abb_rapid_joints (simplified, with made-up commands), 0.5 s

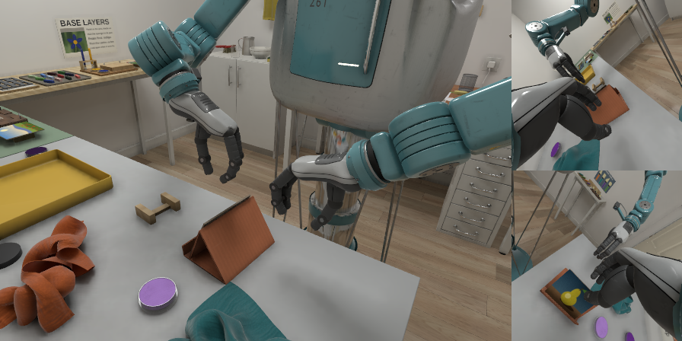R joints 41 20 -51 89 72 -75 -57, 404 -24 157, 3 5 -100, -20 98 4, 27, tips 15 26 124, 21 68 125, 4 68 125. L joints 67 53 -108 105 115 -15 -63, 359 128 121, 5 -23 -97, -20 95 -23, 42, tips 14 -18 124, 21 -75 125, 5 -75 126. Torso joints 441. Base. Camera 715 365 420, -64 -61 -47, -70 71 2
T_ROB_R: MoveAbsJ [40.8,20.2,-51.1,88.7,72.5,-74.5,-57.1], v10, fine, tool0;
T_ROB_R: g_MoveTo 26.8;
T_ROB_R: Set_thumb [14.8,26.1,124.4];
T_ROB_R: Set_index [21.4,67.8,125.1];
T_ROB_R: Set_middle [3.9,68.0,125.4];
T_ROB_L: MoveAbsJ [66.9,53.1,-108.5,104.6,115.3,-14.9,-63.0], v10, fine, tool0;
T_ROB_L: g_MoveTo 42.1;
T_ROB_L: Set_thumb [14.5,-18.2,124.0];
T_ROB_L: Set_index [21.2,-75.3,125.4];
T_ROB_L: Set_middle [4.6,-75.2,125.8];
Set_torso [441.0];
Set_base [0.0,0.0,0.0];

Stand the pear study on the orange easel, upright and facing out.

T_ROB_R: MoveAbsJ [37.0,34.0,-45.2,104.4,79.6,-78.9,-55.0], v200, fine, tool0;
T_ROB_R: g_MoveTo 41.4;
T_ROB_R: Set_thumb [14.8,18.2,124.4];
T_ROB_R: Set_index [21.4,74.7,125.1];
T_ROB_R: Set_middle [3.9,74.9,125.4];
T_ROB_L: g_MoveTo 42.8;
T_ROB_L: Set_thumb [14.7,-18.1,124.0];
T_ROB_L: Set_index [21.2,-75.4,125.4];
T_ROB_L: Set_middle [4.7,-75.3,125.8];
